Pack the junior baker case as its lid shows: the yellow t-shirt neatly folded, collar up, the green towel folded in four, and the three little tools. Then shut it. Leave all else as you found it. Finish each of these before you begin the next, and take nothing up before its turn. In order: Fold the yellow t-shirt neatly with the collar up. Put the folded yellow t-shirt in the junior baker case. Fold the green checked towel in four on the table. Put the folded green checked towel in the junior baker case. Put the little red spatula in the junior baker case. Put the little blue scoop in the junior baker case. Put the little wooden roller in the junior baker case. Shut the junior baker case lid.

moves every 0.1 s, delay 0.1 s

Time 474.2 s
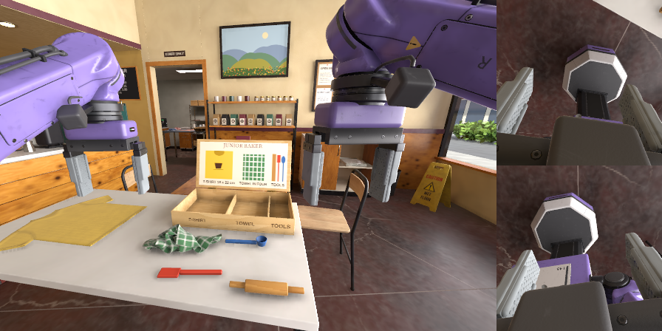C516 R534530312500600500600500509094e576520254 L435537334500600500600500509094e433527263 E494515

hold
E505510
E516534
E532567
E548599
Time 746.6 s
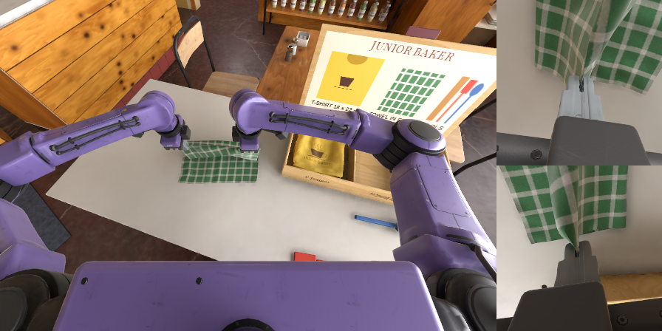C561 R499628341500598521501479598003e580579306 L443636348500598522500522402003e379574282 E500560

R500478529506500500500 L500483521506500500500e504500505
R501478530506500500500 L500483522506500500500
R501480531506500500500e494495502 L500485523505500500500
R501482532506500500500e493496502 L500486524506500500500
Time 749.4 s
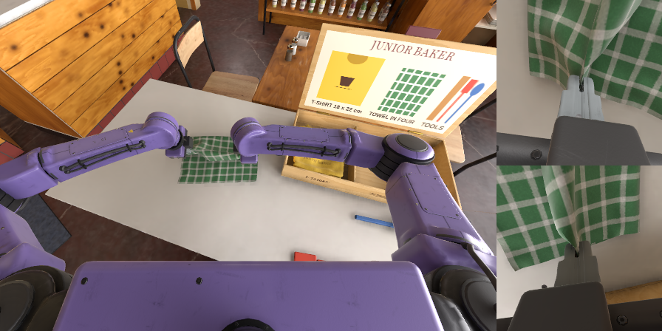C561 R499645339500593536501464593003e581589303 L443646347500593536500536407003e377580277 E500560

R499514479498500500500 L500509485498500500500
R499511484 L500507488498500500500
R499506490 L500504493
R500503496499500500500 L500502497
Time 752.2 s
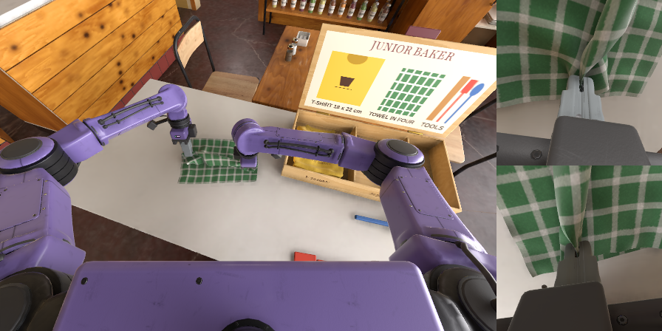C561 R499653338500598520501480598003e579593303 L442653349500597474500474403003e396582296 E500560

hold
hold
L500500500
hold
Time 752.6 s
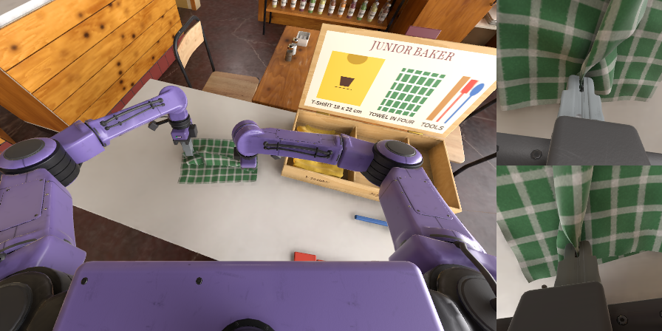C561 R499654339500598521501479598003e578593302 L442654350500597476500476403003e396582296 E500560

hold
R500500498 L500500497502500500500
R500501496 L500500495503500500500
R501501492 L499501492505500500500
R501501490 L499501490506500500500
R501501489e503503498 L500502488508500500500
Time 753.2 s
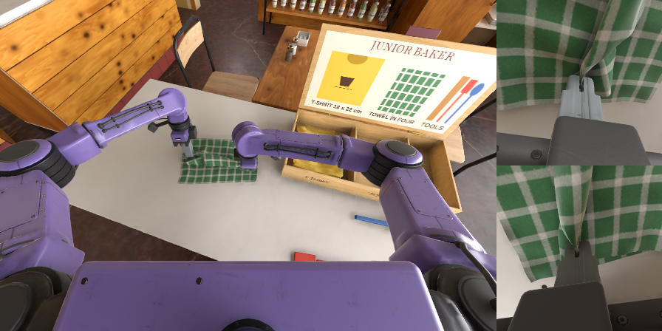C561 R499654337500598521501479598003e579593302 L442654349500598480500480402003e392581294 E500560

R500502489 L500502487509500500500
R500502489 L499502487511500500500
R500502490 L499502488513500500500
R501503491 L499503488513500500500e482502481
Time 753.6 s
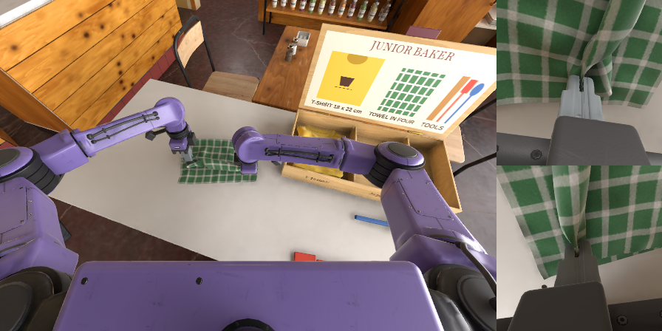C561 R499655333500598521501479598003e580594302 L442655344500600492500492400003e385581288 E500560

R501503493 L500503489513500500500e484504481
R501503495 L500502492511500500500
R500502496 L500502494508500500500
R500502497 L500501497505500500500
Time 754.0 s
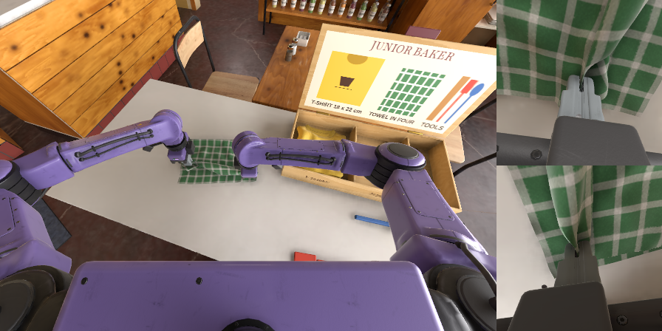C561 R499656331500598521501479598003e581594301 L442656341500600508500508400003e380582282 E500560

hold
hold
hold
R500495501499500500500 L500496501499500500500
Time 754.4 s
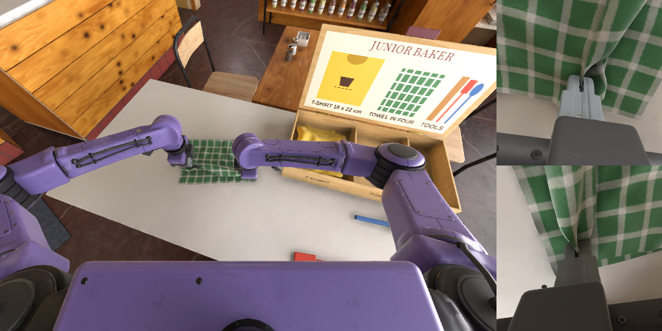C561 R499656330500598521501479598003e581594301 L442656340500599511500511401003e380582281 E500560

R500490503498500500500 L500491502
R500484506497500500500e500493503 L500485504498500500500
R500482508496500500500e499493503 L500483506498500500500
R501483511495500500500e497494503 L500485508498500500500
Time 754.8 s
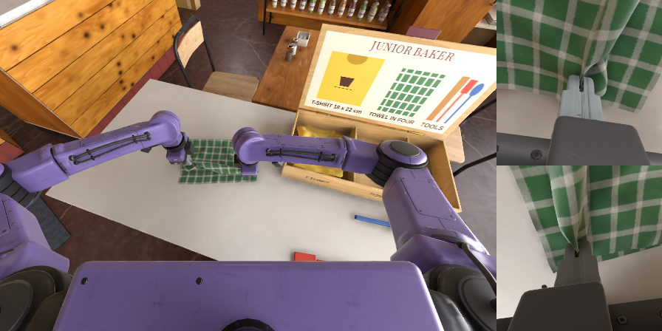C561 R499652332500598518501482598003e580592302 L442652341500600509500509400003e380580282 E500560

R501487514495500500500 L500488510498500500500
R500492517495500500500 L500492512497500500500
R500495519495500500500 L500495514
R500497521496500500500 L500497516498500500500
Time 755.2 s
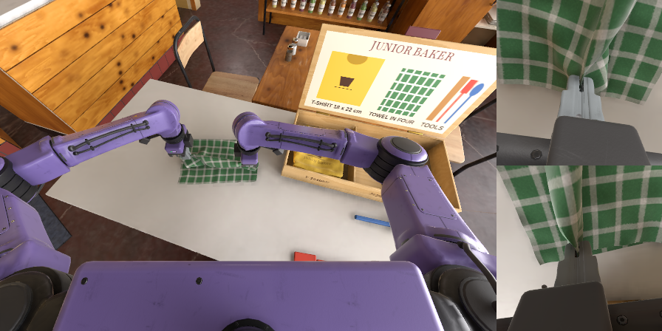C561 R499648338500599511501489599003e578590304 L442649345500600506500506400003e382579285 E500560

R500498522497500500500 L500498516
R500499520497500500500e491501502 L500499514499500500500
R500499516e492503501 L500500511499500500500
R500500510
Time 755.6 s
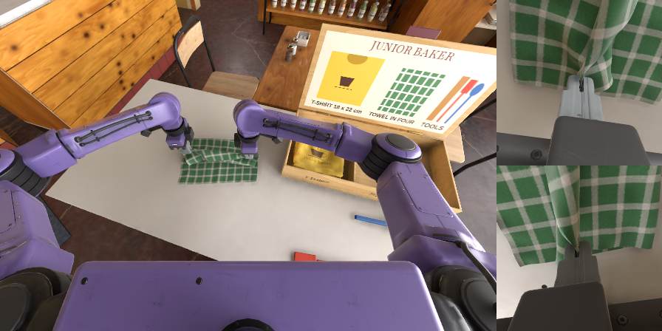C561 R499647345500600507501493600003e575590304 L442648351500600504500504400003e385579288 E500560

hold
hold
hold
L500500500
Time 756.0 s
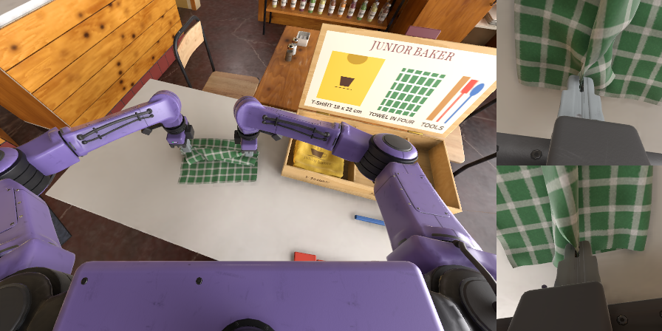C561 R499648346500600507501493600003e574590305 L442648351500600504500504400003e386579289 E500560

hold
R501500500500500500520 L500500500500500500519
hold
hold
hold
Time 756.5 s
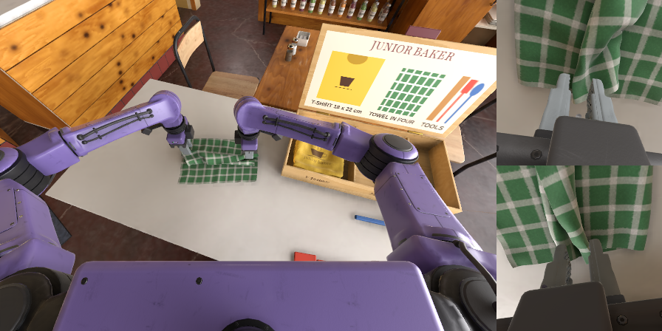C561 R499648346500600507501493600023e574590305 L442648351500600504500504400022e386579288 E500560

hold
hold
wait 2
R500494498498500500500 L500493498499500500500
R500488497496500500500 L499487496498500500500
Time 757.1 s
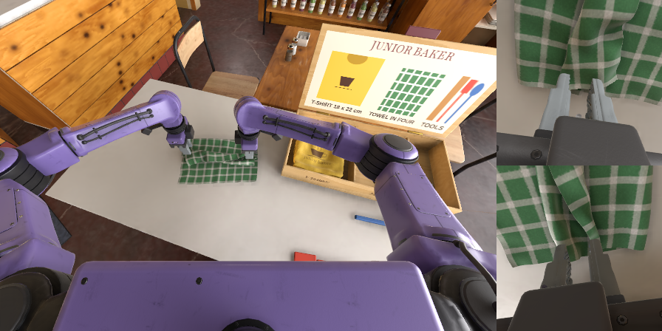C561 R499648346500600507501493600023e574590305 L442648351500600504500504400022e386579288 E500560

R501483494495500500500 L498482492497500500500
R502484490495500500500 L497483487497500500500e494494495
R503490483496500500500 L497489479e489496489
R503497478 L496496473e486500484
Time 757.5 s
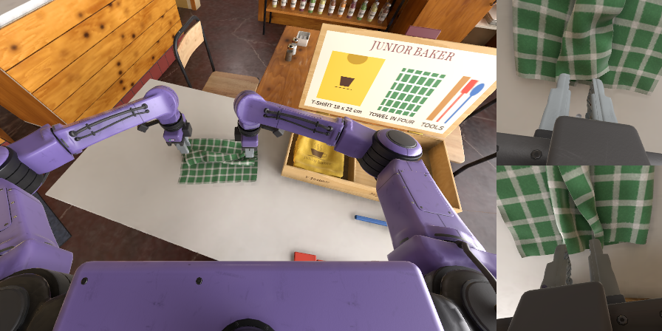C561 R500642343500600502501498600023e576586305 L441642348500600501500501400022e383576286 E500560

R503503474 L495502468
R504506473e513504495 L494506465
R504508473e512507495 L495508466
R503510476 L496511469
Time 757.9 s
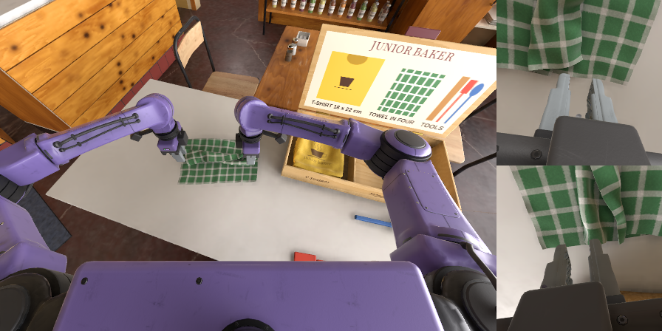C561 R501643334500600501501499600023e580588304 L439643337500600501500501400022e377577279 E500560

R502515480 L497515474
R502520484 L498519478
R501521488 L499519483
R500517492 L499516488
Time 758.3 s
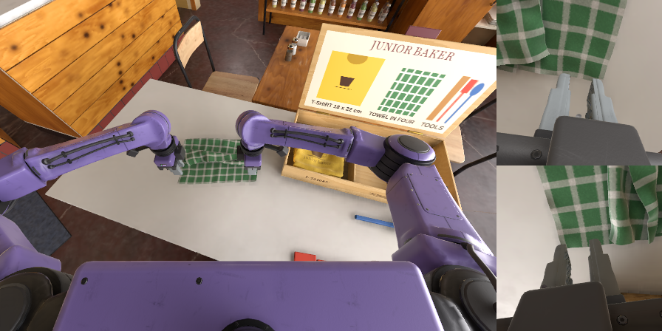C561 R502649327500600500501500600023e582590302 L438649327500600500500500400022e374578274 E500560

R500511495e501508497 L499510494
hold
hold
hold
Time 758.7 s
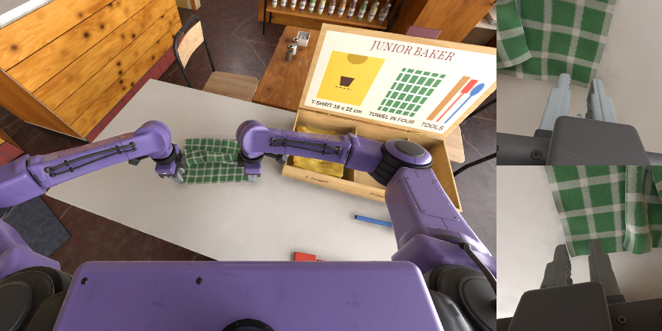C561 R502652326500600500501500600023e582592302 L438652325500600500500500400022e374578274 E500560

R501501499 L500501500
R501503498 L500503499
R501505497 L501505499
R501506496 L501506498
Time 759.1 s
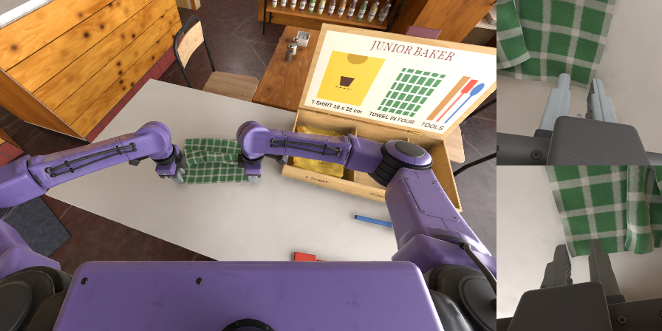C561 R502653325500600500501500600023e582592301 L438653325500600500500500400022e374579274 E500560

R501507497501500500500 L500507499
R501508497 L500508499
R501509499 L500509500
R500508499 L500508500
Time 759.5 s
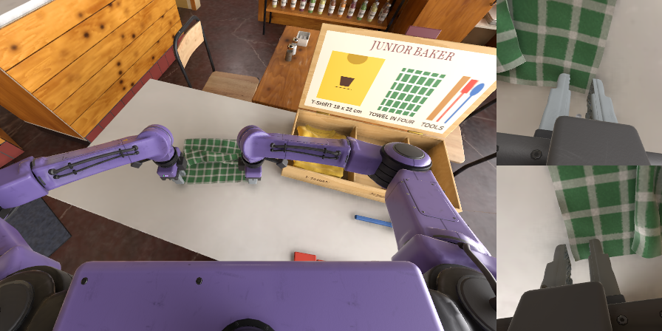C561 R502656324500600501501499600023e583594301 L438656325500600500500500400022e374579274 E500560

R500507500 L500507500
R500505500 L500505500
hold
hold
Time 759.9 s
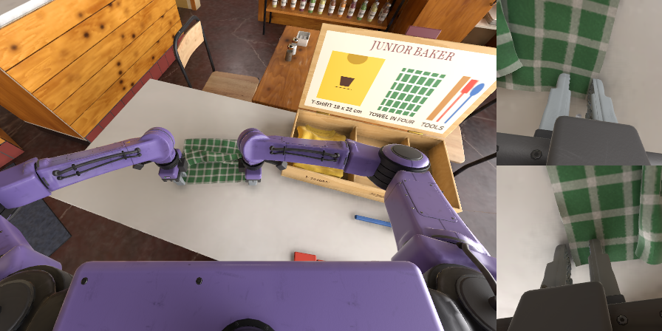C561 R502658324500600501501499600023e583594301 L438658325500600500500500400022e375580274 E500560

R500501500500500500478 L500501500500500500490
L500501500500500500490
L500501500500500500494
L500501500500500500494
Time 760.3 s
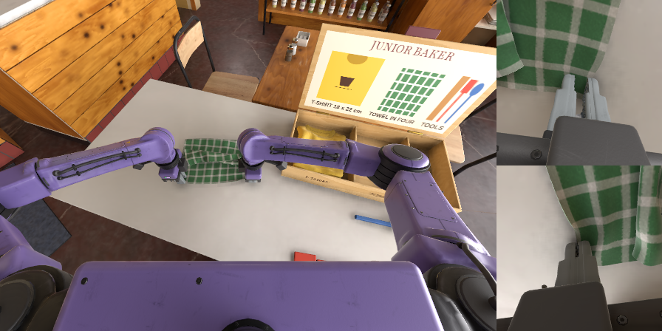C561 R502658324500600502501498600002e582594301 L438658325500600500500500400002e375580274 E500560

L500501500500500500495
hold
hold
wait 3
R501499500e501503498 L499498500
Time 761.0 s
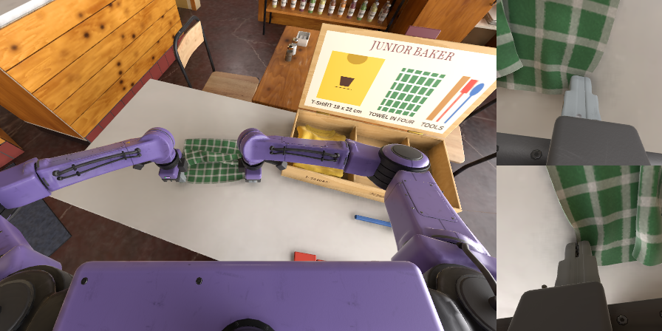C561 R502658324500600502501498600002e583594301 L438658325500600500500500400000e375580274 E500560

R501495501501500500500 L499495501501500500500
R500490502502500500500 L500490502502500500500
R500486503503500500500 L500486503503500500500e497497496
R500484503503500500500 L500483502504500500500e497497495
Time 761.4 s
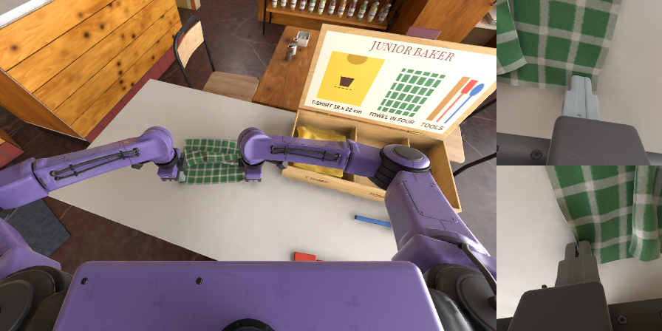C561 R502655325500600503501497600002e583594301 L438655325500600502500502400000e374579273 E500560

R500484503503500500500 L500483502504500500500e497497495
R500485502 L500486502e498497497
R500489502502500500500 L500489502502500500500
hold
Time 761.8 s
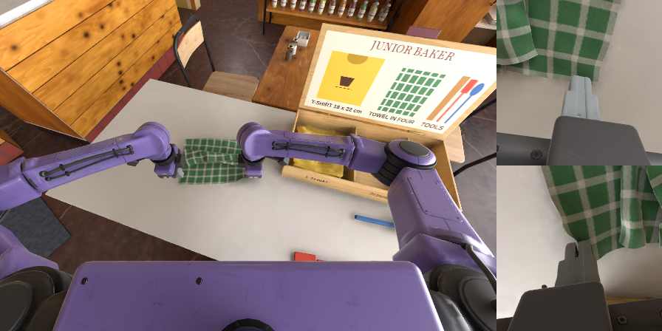C561 R502650326500600506501494600002e584591302 L438650326500600506500506400000e373578272 E500560

L500497501
hold
hold
L501502500499500500534
L501504500
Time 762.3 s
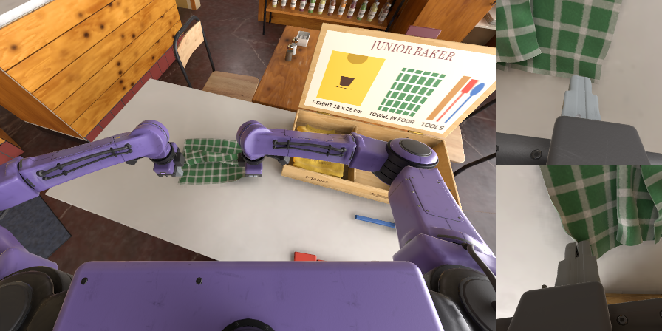C561 R502649326500600507501493600002e584590302 L438649326500600507500507400000e373577272 E500560

L501507500498500500500
L500508500497500500500
L500509499496500500500
L500510499495500500500
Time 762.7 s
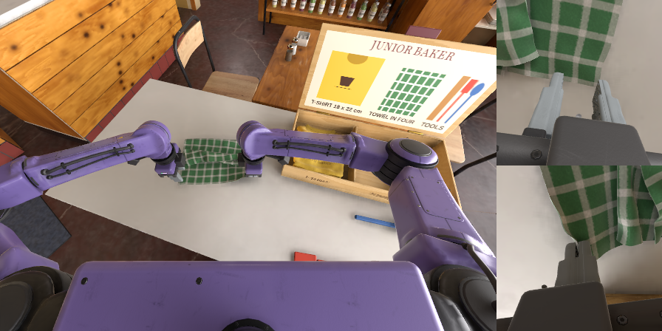C561 R502649326500600507501493600002e584590302 L438651326500600504499504400034e374578273 E500560

L501511499
L501511499
L500511499
L500510499
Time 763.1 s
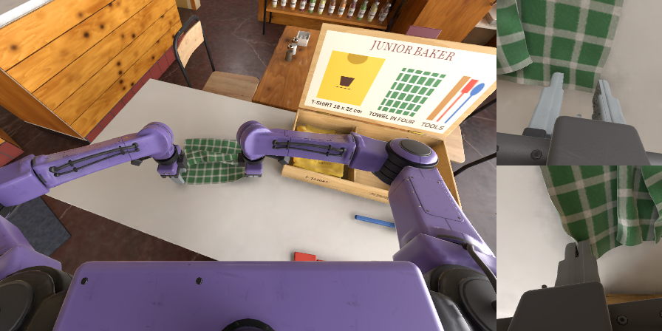C561 R502649326500600507501493600002e584590302 L438655326500600500500500400034e375579275 E500560

L500508499
L500506500
hold
hold
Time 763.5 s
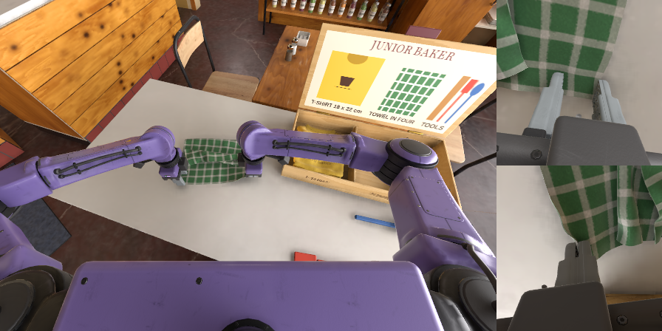C561 R502649326500600507501493600002e584590302 L438658326500600500499500400034e375580275 E500560

R500500500 L500502500500500500497
hold
L500502500500500500497
hold
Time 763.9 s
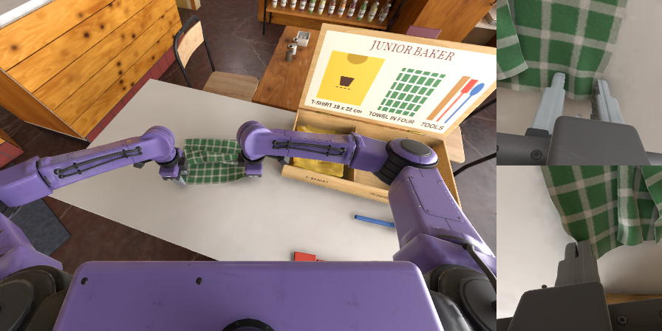C561 R502649326500600507501493600002e584590302 L438658326500600500499500400028e375580275 E500560

L500502500500500500497
hold
L500502500500500500497
hold
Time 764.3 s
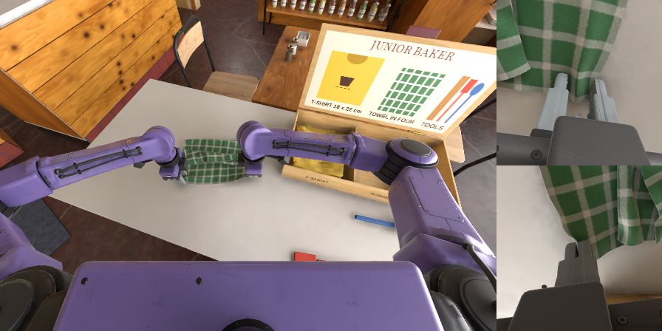C561 R502649326500600507501493600002e584590302 L438658326500600500499500400023e375580275 E500560

L500502500500500500497
hold
L500502500500500500497
hold
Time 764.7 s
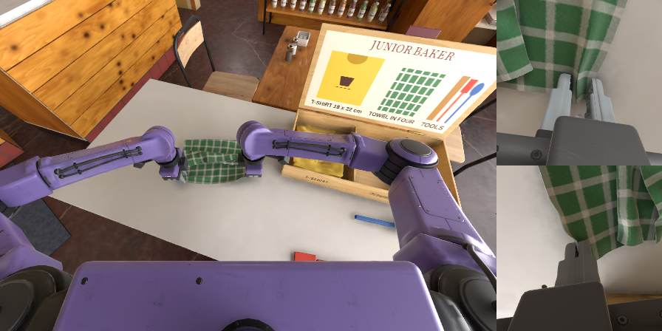C561 R502649326500600507501493600002e584590302 L438658326500600501499501400017e375580275 E500560

L500502500499500500497
hold
L500502500500500500497
hold
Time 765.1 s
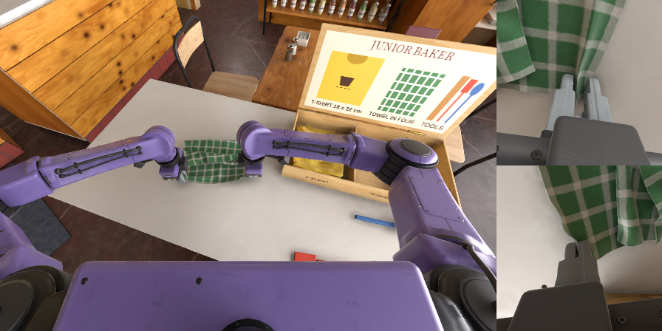C561 R502649326500600507501493600002e584590302 L438658326500600500499500400012e375580275 E500560

L500502499500499500497
hold
L500502499499500500497
hold
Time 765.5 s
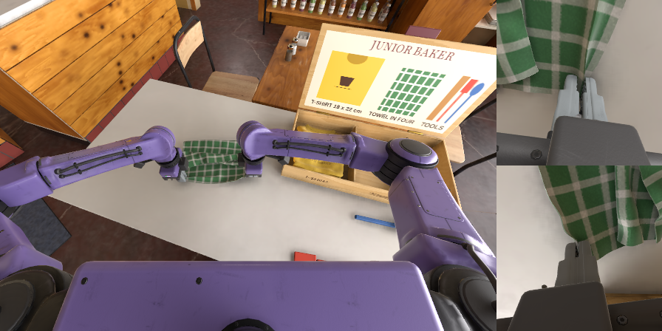C561 R502649326500600507501493600002e584590302 L438658326500600500500500400003e375580275 E500560

L500502499500500500500
hold
hold
hold
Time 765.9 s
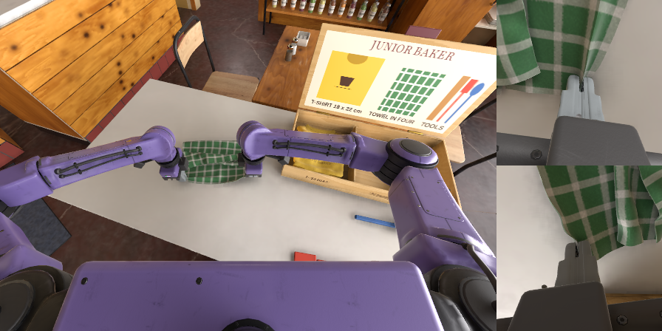C561 R502649326500600507501493600002e584590302 L438658326500600501500501400003e375580275 E500560

R500495501501500500500 L500494501502500500500
R500489502502500500500 L500485502504500500500
R500481502504500500500 L501473503508500500500e493495489
R500476502506500500500e503488502 L501464503510500500500e492491487
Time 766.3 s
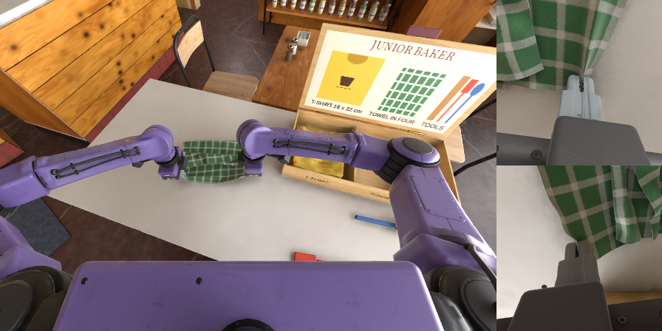C561 R502646326500600509501491600002e584588302 L438653326500600505500505400003e374579273 E500560

R500469501506500500500e503485503 L501457502511500500500e491487485
R500464500506500500500e503481504 L501454501509500500500e493486487
R501458500506500500500e503475504 L501452499507500500500
R501456498506501500500e501472504 L500452498506500500500
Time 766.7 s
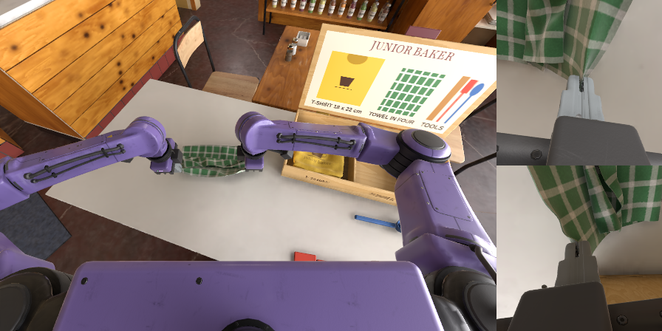C561 R502634326499599517501483599002e585582303 L439638327500599517500517401003e371574269 E500560

R500453496505500499500e500471504 L500452496505500500500
R500451495505500499500e501469503 L500452495505500500500
R500449495505500500500e499465502 L500452495505500500500e497491495
R500449494505500500500e499463500 L500452495505500500500e498487492
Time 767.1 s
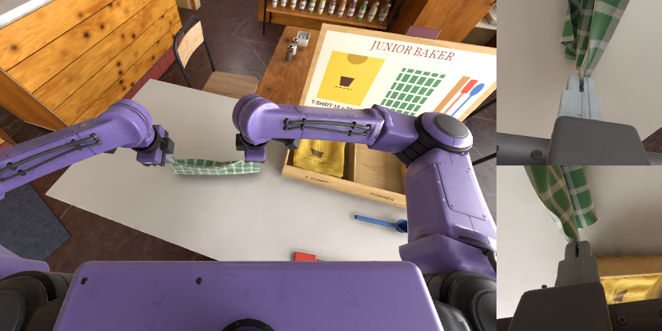C561 R503616325500597524501476597002e586571304 L439620325501597524500524403003e369570265 E500560

R500449494505500500500e498464499 L500452494505500500500
R500449493505500500500e498464497 L500452493505500500500
R500450493505500500500e498463495 L500452492505500500500
R500451492505500500500e498465494 L500453492505500500500
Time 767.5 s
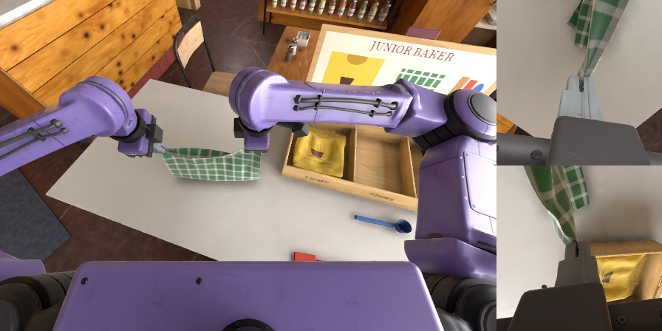C561 R502598323500595530501470595002e586558303 L439603323501595530500530405003e368565262 E500560

R500452492505500499500e497465493 L500452492505500500500
R500453491505500499500e497466491 L500453492504500501500
R500453490504500500500e498466489 L500453490504500501500
R500453489504500500500e498466487 L501453489504500500500
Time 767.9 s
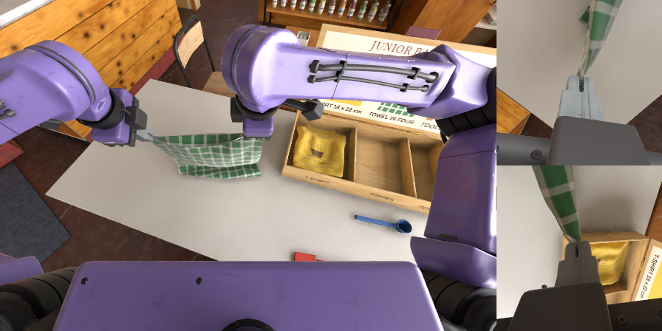C561 R502581319500593536501464593002e585545300 L438585320500593536500536407003e368560262 E500560

R500453488504500500500e498467486 L501453488504500500500
R501454487505500500500e497468485 L500454488504500500500
R500456487504500500500e497470484 L500456488504500500500
R500459488504500500500e497473484 L500459488504500500500
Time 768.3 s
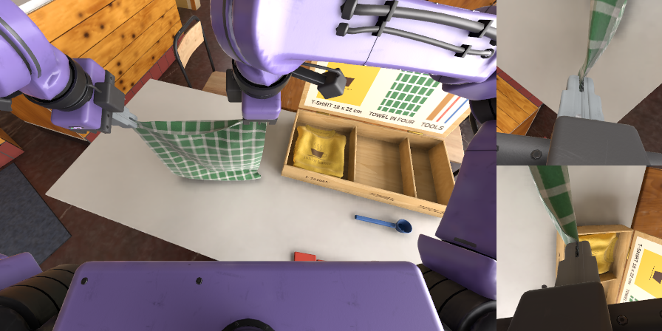C561 R503564315500591541501459591002e584534295 L439569315500591541500541409003e369555262 E500560

R500466490503500500500e497478486 L500466490503500500500
R500474492503500500500e498484489 L500474492
R500485496 L500485496501500500500
hold
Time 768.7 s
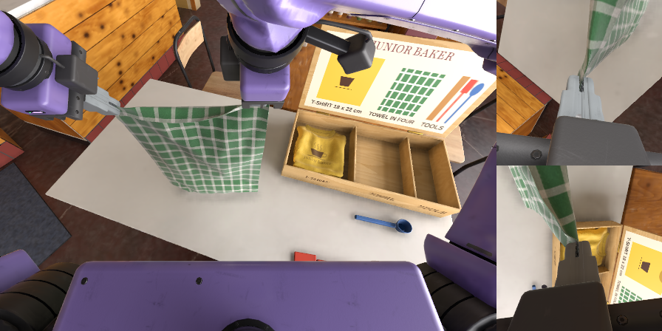C561 R502554312500590544501456590002e583527291 L438558312501590544500544410003e370551262 E500560

hold
hold
hold
hold
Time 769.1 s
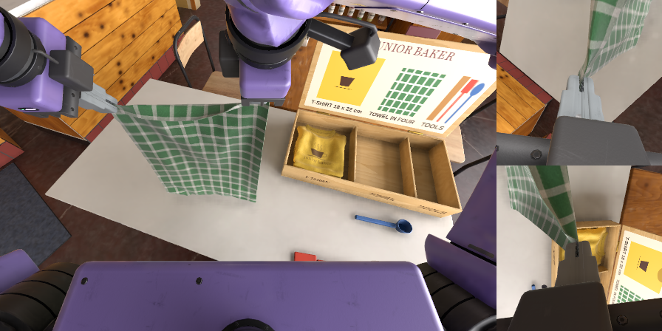C561 R502553312500590544501456590002e583527290 L438558312501590544500544410003e370551262 E500560

hold
hold
hold
hold
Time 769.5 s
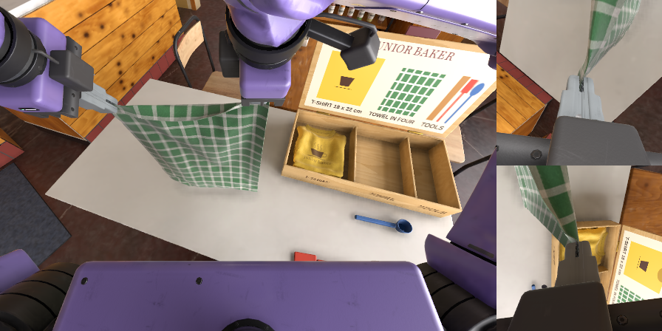C561 R502553312500590544501456590002e583527290 L438558312501590544500544410003e370551262 E500560

hold
hold
hold
hold
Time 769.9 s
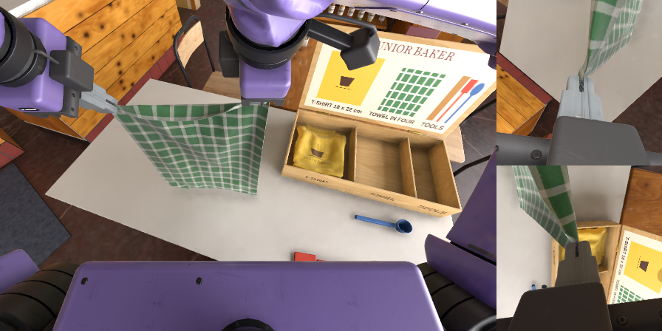C561 R502553312500590544501456590002e583527291 L438558312501590544500544410003e370551262 E500560

hold
hold
hold
hold
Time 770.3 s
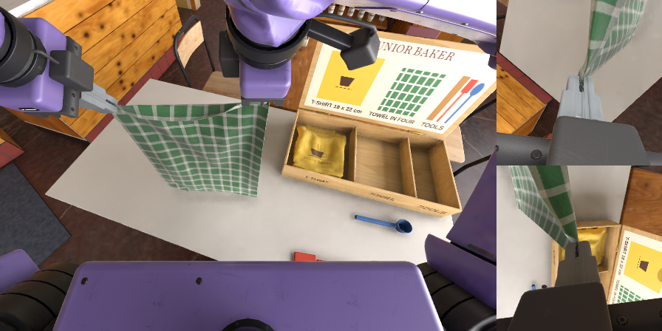C561 R502553312500590544501456590002e583527291 L438558312501590544500544410003e370551262 E500560

hold
hold
hold
hold
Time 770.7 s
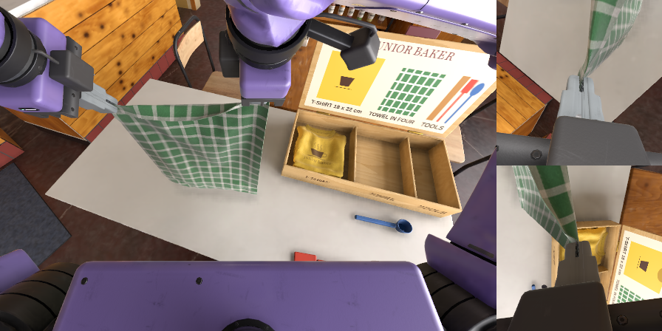C561 R502553312500590544501456590002e583527291 L438558312501590544500544410003e370551262 E500560

hold
hold
hold
hold
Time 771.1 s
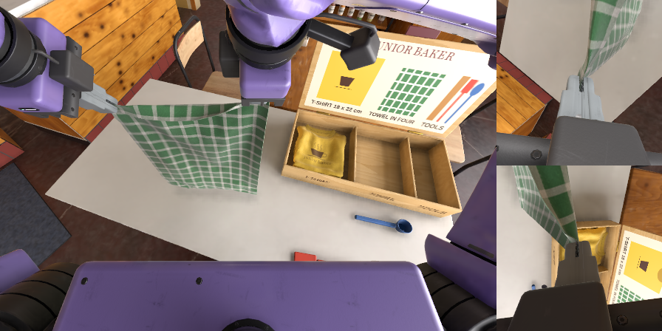C561 R502553312500590544501456590002e583527291 L438558312501590544500544410003e370551262 E500560

hold
hold
hold
hold
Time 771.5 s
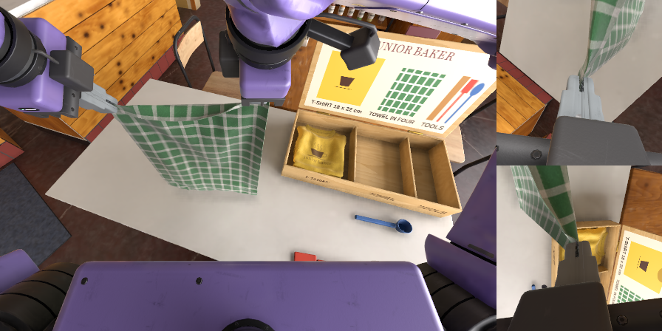C561 R502553312500590544501456590002e583527291 L438558312501590544500544410003e370551262 E500560

hold
hold
hold
hold
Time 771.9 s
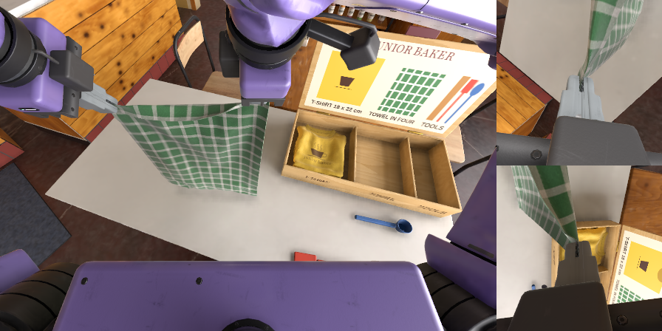C561 R502553312500590544501456590002e583527291 L438558312501590544500544410003e370551262 E500560

hold
hold
hold
hold
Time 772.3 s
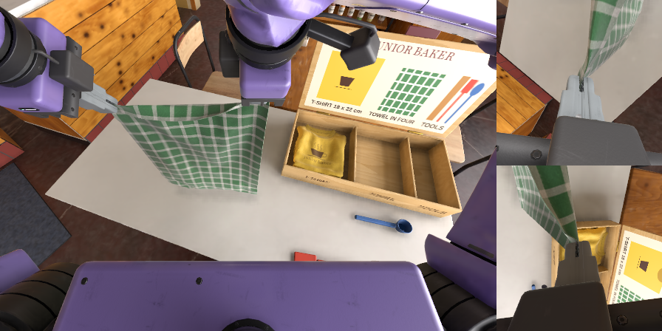C561 R502553312500590544501456590002e583527291 L438558312501590544500544410003e370551262 E500560

hold
hold
hold
hold
